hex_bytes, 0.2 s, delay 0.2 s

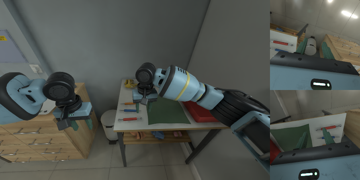R 44 355 332, 0 100 0, -99 0 -11, 50. L -225 352 232, -1 100 1, -99 -1 -10, 50. Base. Head -6 34. Camera 503, 0 57 82, 100 0 0

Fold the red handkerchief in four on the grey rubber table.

8008008008008008008B58008008008008008008BD7D8829904800800
